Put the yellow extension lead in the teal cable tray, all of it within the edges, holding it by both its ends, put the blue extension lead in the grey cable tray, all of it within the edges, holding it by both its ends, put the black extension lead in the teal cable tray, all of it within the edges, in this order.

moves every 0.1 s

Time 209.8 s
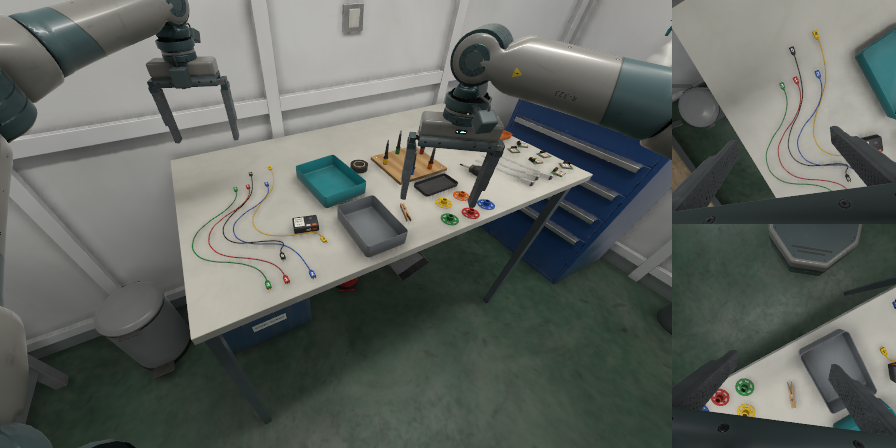C543 R558593365500600500402500518128e623536310 L424581409500600500599500514128e395528330

L502498497
hold
hold
hold
hold
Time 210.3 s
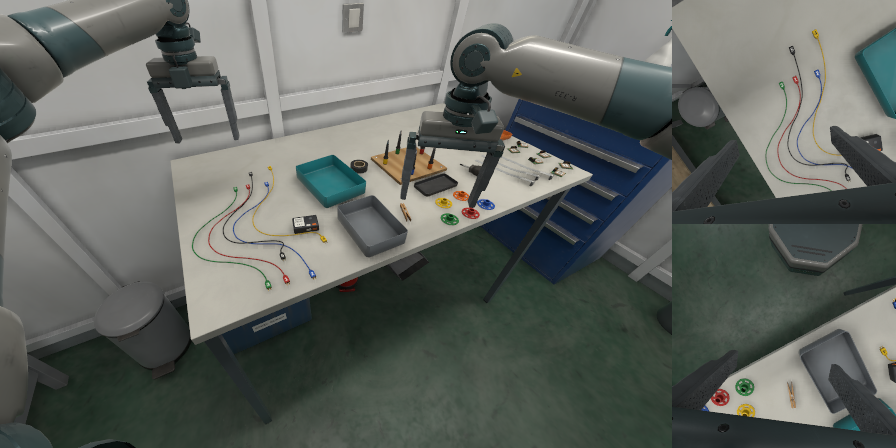C543 R558593365500600500402500518128e623536310 L425581409500600500599500514128e395528329

R499500499500503500500 L502500500
R495500500500506500490 L503501502502499501490
R489502501500513500500 L506504506503499501500
R482504503500520500478 L508507510505498502488e508501505
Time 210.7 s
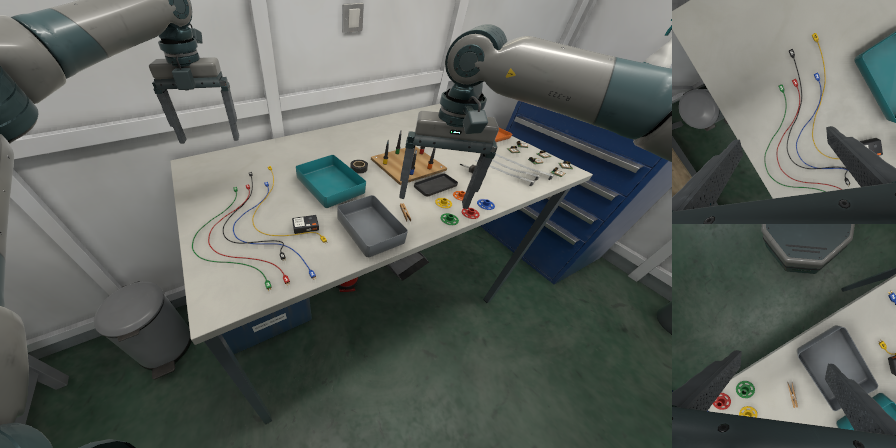C543 R556593366500600499404500527106e621536311 L426582410499600502599500515107e395528330

R475506504501529500500 L511511516507497502500e510502506
R468507506501537500484 L514514521509496503485
R462508506501544500500 L516517525511495503500
R458509507500548500484 L518519527512495503485
